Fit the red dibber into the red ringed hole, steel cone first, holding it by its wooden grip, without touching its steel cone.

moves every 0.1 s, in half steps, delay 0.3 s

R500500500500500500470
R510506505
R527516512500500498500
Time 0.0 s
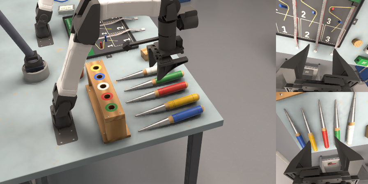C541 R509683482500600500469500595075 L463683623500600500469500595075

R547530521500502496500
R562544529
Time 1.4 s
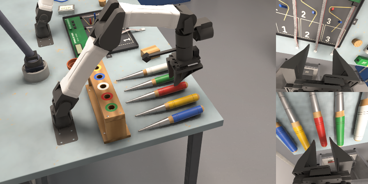C541 R526699489505600502471500596045 L463683623500600500469500595075

R502550500
R502546498
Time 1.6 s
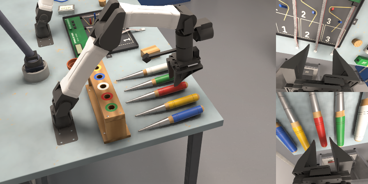C541 R526701490505600502471500596045 L463683623500600500469500595075

R500540500
R498526500
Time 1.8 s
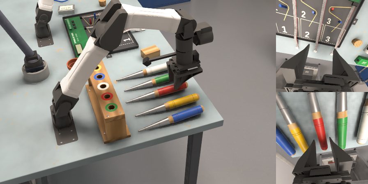C541 R526705490505600502471500596045 L463683623500600500469500595075

R500514498
hold
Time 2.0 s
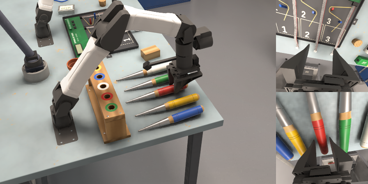C541 R526709490505600502471500596045 L463683623500600500469500595075

hold
R500502500500498500497
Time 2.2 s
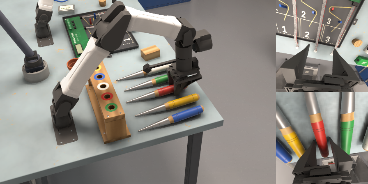C541 R526711490505600502471500596045 L463683623500600500469500595075

R500502500500498500496
hold
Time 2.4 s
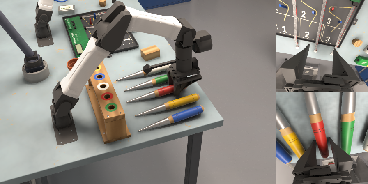C541 R526711490505600502471500596045 L463683623500600500469500595075

R500502500500500500497
hold
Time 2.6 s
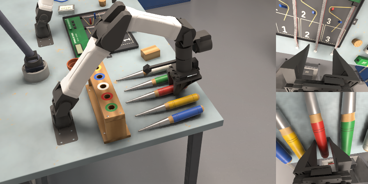C541 R526711490505600502470500596041 L463683623500600500469500595075

R500502500500500500497
hold
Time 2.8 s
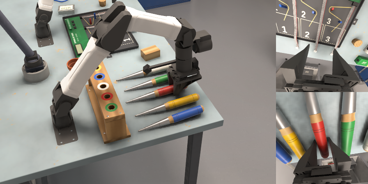C541 R526711490505600502470500596038 L463683623500600500469500595075

R500500500500500500497
hold
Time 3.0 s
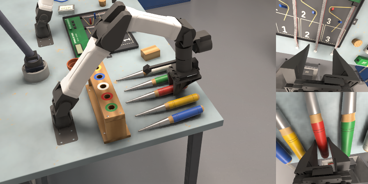C541 R526712489505600502471500596035 L463683623500600500469500595075

R500500502500500500497
hold
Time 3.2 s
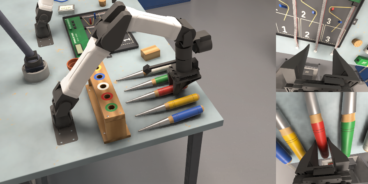C541 R526712489505600502471500596032 L463683623500600500469500595075

R500500500500500500497
hold
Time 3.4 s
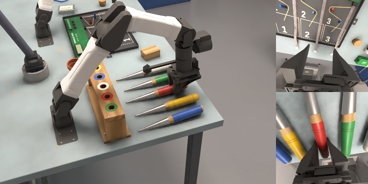C541 R526712489505600502470500596029 L463683623500600500469500595075

hold
hold
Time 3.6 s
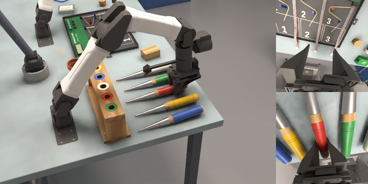C541 R526712490505600502470500596027 L463683623500600500469500595075

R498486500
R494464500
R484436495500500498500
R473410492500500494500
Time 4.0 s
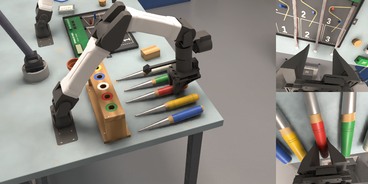C541 R526712490505600502470500596028 L463683623500600500469500595075

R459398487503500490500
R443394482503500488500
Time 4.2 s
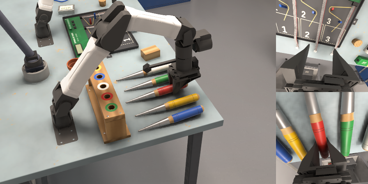C541 R526709490505600502471500596028 L463683623500600500469500595075

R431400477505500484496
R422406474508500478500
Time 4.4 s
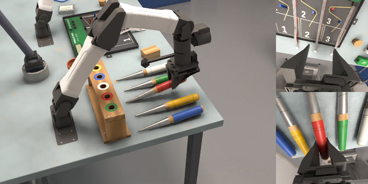C541 R525704489506600502471500596027 L463683623500600500469500595075

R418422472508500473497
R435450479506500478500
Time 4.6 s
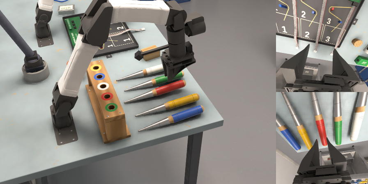C541 R520692488511599503471500596026 L463683623500600500469500595075

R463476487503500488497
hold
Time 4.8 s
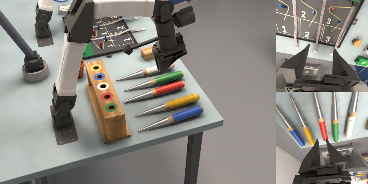C541 R513683485518598506471500596024 L463683623500600500469500595075

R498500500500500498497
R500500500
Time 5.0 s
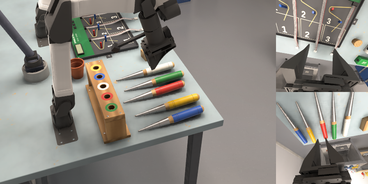C541 R506677483526596508470500596021 L463683623500600500469500595075

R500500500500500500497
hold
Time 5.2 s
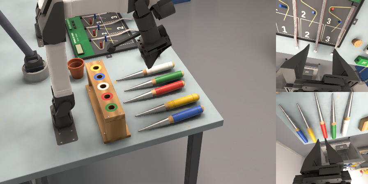C541 R504676483527596509470500595018 L463683623500600500469500595075

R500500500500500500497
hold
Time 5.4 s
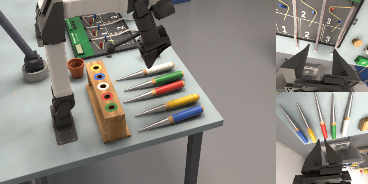C541 R504676483528596509470500595015 L463683623500600500469500595075

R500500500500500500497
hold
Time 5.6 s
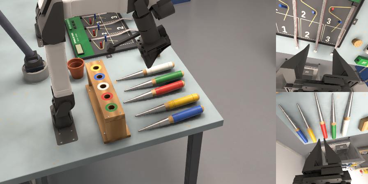C541 R504676483528596509470500595012 L463683623500600500469500595075

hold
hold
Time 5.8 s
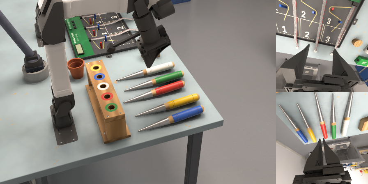C541 R504676483528596509470500595008 L463683623500600500469500595075

R514510507500500504540
R531522514497498508540
R549538522495498512534
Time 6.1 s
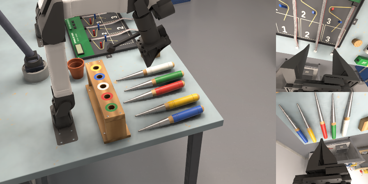C541 R504676483528596509470500595000 L463683623500600500469500595075

R558550524495498516500
R558560524495498518500
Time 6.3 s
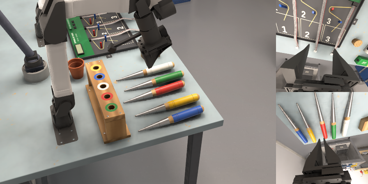C541 R505677483527596509470500595011 L463683623500600500469500595075

R554566524495498520500
R545566519493498520500
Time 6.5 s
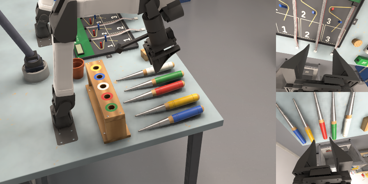C541 R511681486522597507470500595045 L463683623500600500469500595075

R535562517495498516500
R523552510495498514500
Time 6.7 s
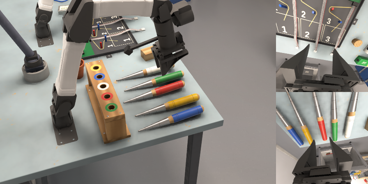C541 R516687488517598505469500595045 L463683623500600500469500595075

R514540505497498510500
R508524503
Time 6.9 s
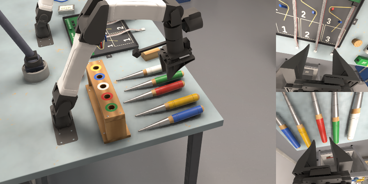C541 R521693490511599503469500595045 L463683623500600500469500595075

hold
hold
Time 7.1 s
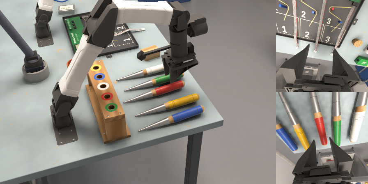C541 R523698490507600502468500595045 L463683623500600500469500595075

hold
R502518500500498500500
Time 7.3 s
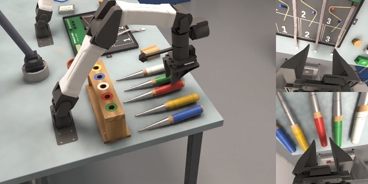C541 R523699491505600502468500595045 L463683623500600500469500595075

R502538500
R500550500
R500552500500498500500
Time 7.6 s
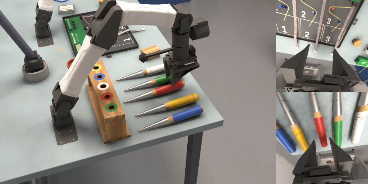C541 R523700491505600502468500595045 L463683623500600500469500595075

R502546500
R502536500
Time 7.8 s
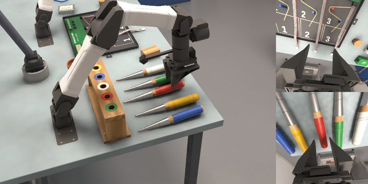C541 R523703491505600502467500595045 L463683623500600500469500595075

R502522500
hold
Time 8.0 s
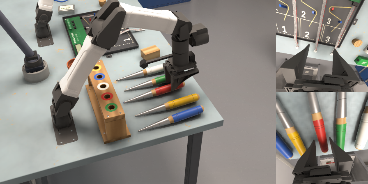C541 R523707491505600502467500594045 L463683623500600500469500595075

hold
hold
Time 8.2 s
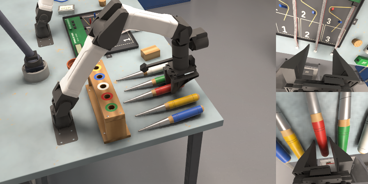C541 R524711491505600502467500594045 L463683623500600500469500595075

R500502500500500500497
hold
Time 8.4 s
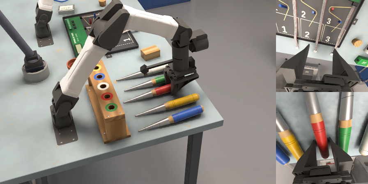C541 R524712491505600502467500594045 L463683623500600500469500595075

R500502500500500502497
hold
R500502500500500500497
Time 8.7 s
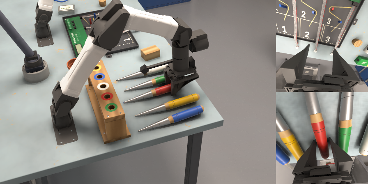C541 R524712491505600502467500594042 L463683623500600500469500595075

hold
R500502502502500500497
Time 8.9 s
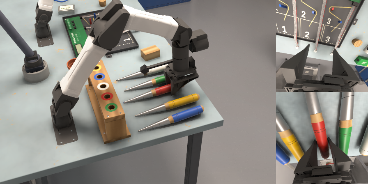C541 R524712490505600501467500594039 L463683623500600500469500595075

hold
R498502502502500500497
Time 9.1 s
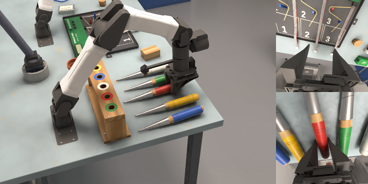C541 R524712490505600501467500594036 L463683623500600500469500595075

hold
R498502504502500502497
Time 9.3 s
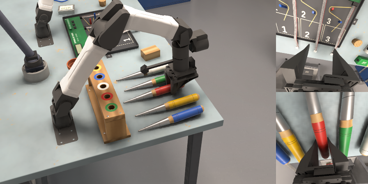C541 R524712490505600501467501594033 L463683623500600500469500595075

hold
R500502502500500502497
